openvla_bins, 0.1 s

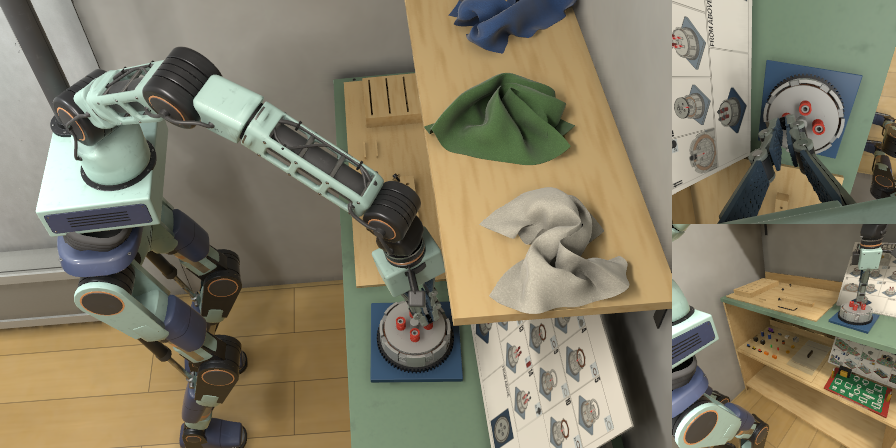R 154 150 1344, 26 60 76, -89 45 -4, 8. Base. Camera 2109, -9 -63 -77

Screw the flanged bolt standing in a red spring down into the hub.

128 128 128 139 156 163 0 128 128 128
